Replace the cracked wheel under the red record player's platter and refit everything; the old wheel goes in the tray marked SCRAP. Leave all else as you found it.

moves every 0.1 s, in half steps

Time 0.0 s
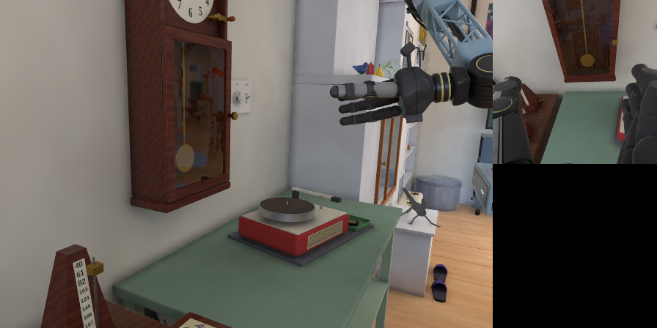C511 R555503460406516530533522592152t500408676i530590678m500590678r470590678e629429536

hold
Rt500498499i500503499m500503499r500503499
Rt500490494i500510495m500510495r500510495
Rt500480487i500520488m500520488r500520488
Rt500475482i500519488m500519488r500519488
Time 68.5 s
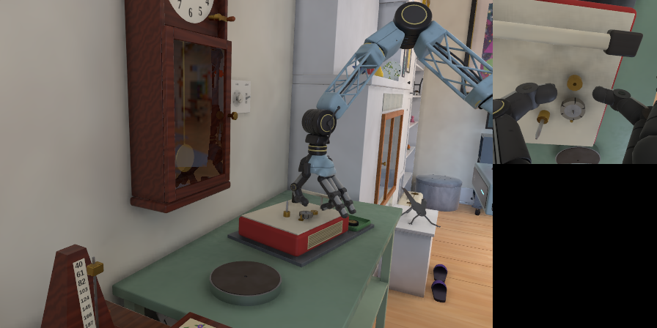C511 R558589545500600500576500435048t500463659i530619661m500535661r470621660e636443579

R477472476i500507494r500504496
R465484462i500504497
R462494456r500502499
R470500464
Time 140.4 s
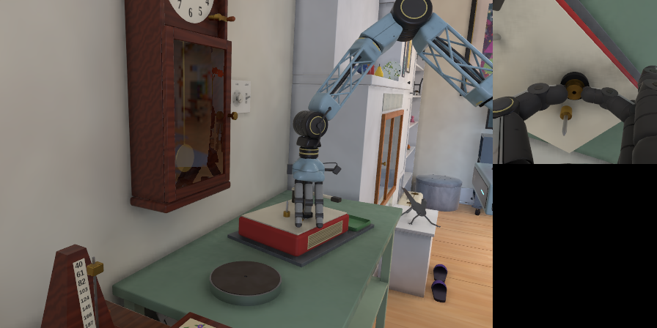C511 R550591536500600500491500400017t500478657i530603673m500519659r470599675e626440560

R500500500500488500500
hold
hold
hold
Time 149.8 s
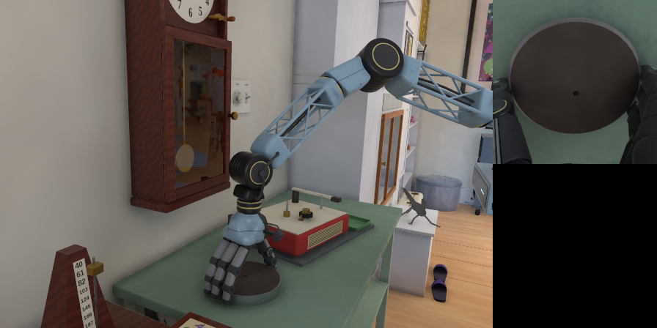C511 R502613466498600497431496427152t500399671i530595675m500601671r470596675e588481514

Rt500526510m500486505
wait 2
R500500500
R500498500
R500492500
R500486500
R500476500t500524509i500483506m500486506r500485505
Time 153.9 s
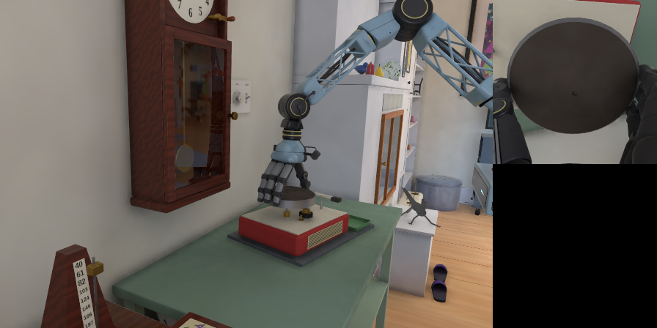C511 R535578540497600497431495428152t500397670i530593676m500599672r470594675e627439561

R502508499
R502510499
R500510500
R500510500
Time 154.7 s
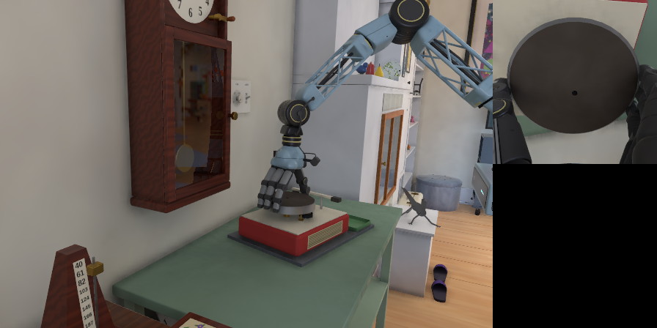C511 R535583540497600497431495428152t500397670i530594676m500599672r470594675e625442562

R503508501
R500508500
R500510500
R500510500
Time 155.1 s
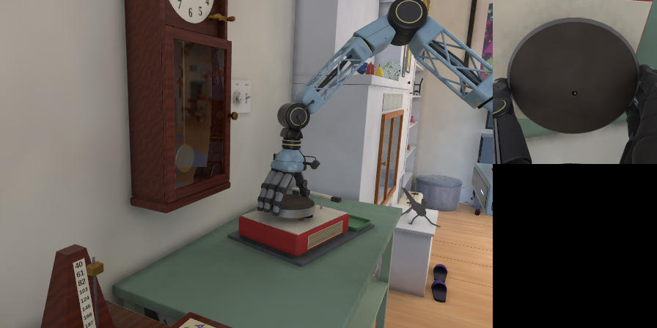C511 R535585540497600497431496428152t500397670i530593676m500599672r470594675e624443562

R500508500
R501508502
R503508501
R503508501
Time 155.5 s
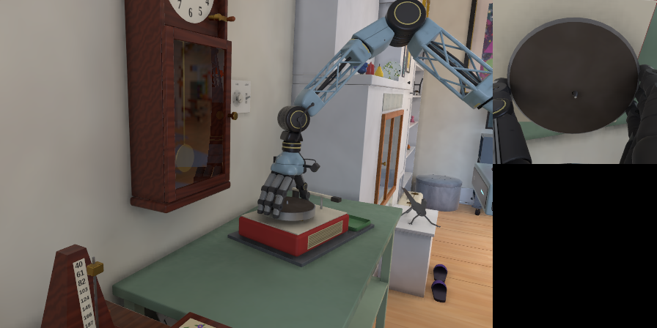C511 R535588540496600497431495428152t500397670i530594676m500599672r470594675e623444562

R500506500
R500504500
R500498500
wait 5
Rt500520509i500486505m500487506r500489504
Rt500509505i500494503m500494503r500495502
Rt500499500i500501500m500500499r500501500
Rm500501500
R503490501t500501500i500500499m500501499r500501499
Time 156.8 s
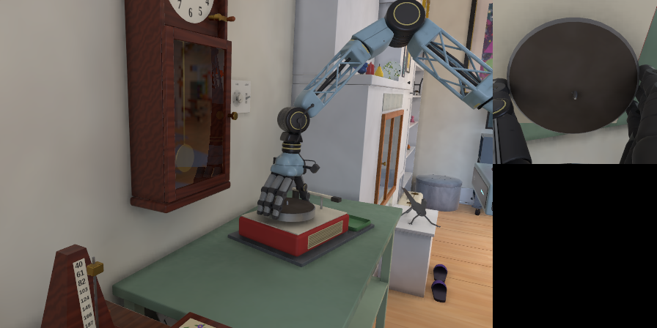C511 R535588540497600497431495428152t500394668i530595675m500600671r470596675e622444562

R501478502t500501500i500500499m500501499
R500456500t500499498i500502498m500502498r500502498
R502440499498500505500t500494495i500508495m500506495r500507495
R508428498497500521500t500491493i500514491m500511493r500513491
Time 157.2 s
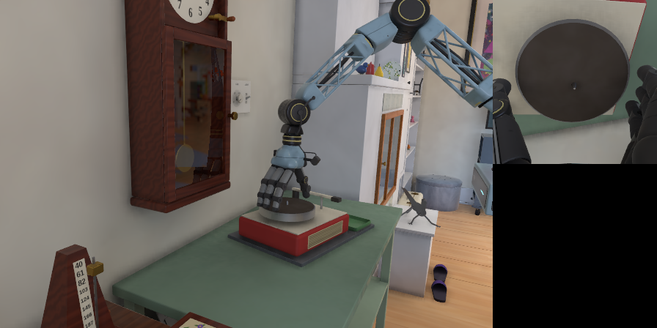C511 R535580540495600497431494428152t500394667i530597673m500603669r470598673e627440562

R516424501496500536500t500489491i500516489m500515491r500516490
R524424499496500545500t500489490i500516489m500512493r500517490
R529428499495500547500i500511493
R531432495495500547500m500503498
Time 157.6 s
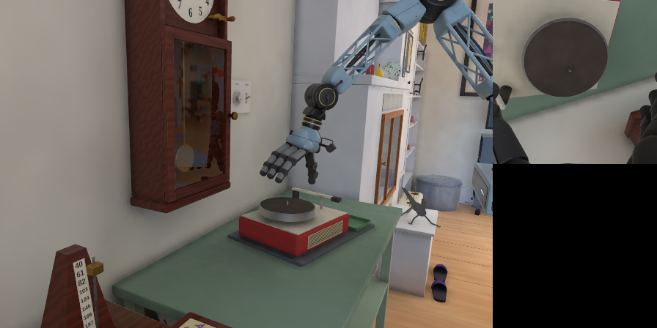C511 R539565539467594494436473428152t500383658i530615662m500617661r470616662e647424558

R534434496494500546500t500497498
R531444495495500538500i500502499r500501499
R526456498497500529500
R515472499499500516500
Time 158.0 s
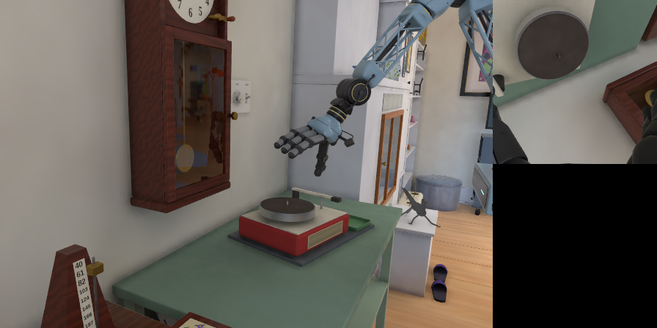C511 R545553539442581492446455429152t500380655i530619660m500618660r470618660e664414553

R509484500499500507500
hold
hold
R500500500
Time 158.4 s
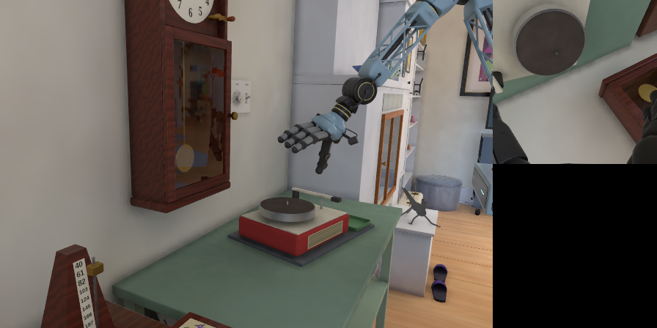C511 R546551539440579492447453429152t500380655i530619660m500618660r470618660e667413552

hold
hold
hold
hold
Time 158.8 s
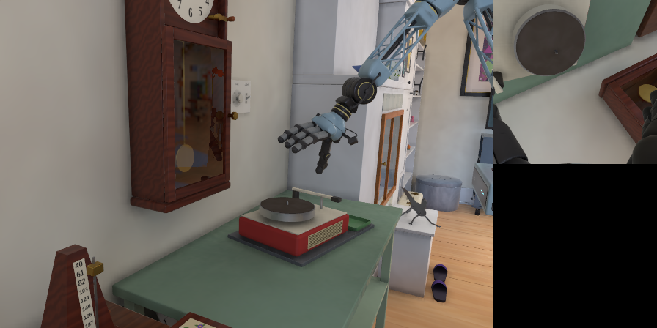C511 R546551539440579492447453429152t500380655i530619660m500618660r470618660e667413552

hold
hold
hold
hold
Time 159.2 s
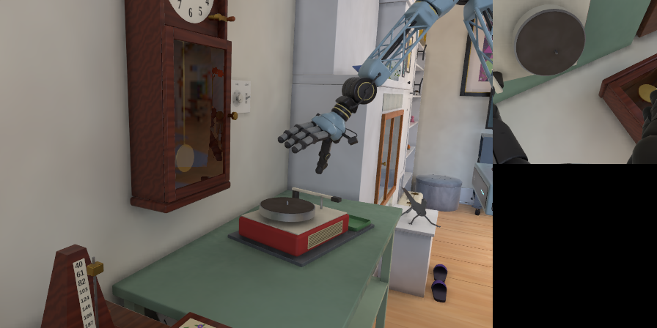C511 R546551539440579492447453429152t500380655i530619660m500618660r470618660e667413553

done
